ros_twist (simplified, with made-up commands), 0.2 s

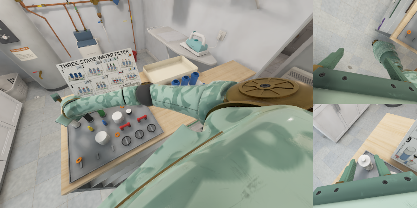R 617 96 100, 61 39 -69, 52 -85 -3, 50. L 318 466 334, 0 0 -100, 0 -100 0, 110. Base. Head -43 52. Camera 98 -51 576, 44 -42 -79, -69 -73 0

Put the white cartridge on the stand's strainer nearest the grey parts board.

right_twist: {linear: {x: 0.002, y: 0.001, z: -0.004}, angular: {x: 0.00, y: 0.00, z: 0.00}}
right_gripper: {position: 0.027}
left_twist: {linear: {x: 0.000, y: 0.000, z: 0.000}, angular: {x: 0.00, y: 0.00, z: 0.00}}
left_gripper: {position: 0.110}
cmd_vel: {linear: {x: 0.000, y: 0.000}, angular: {z: 0.00}}
head: {pan: 0.00, tilt: 0.00}
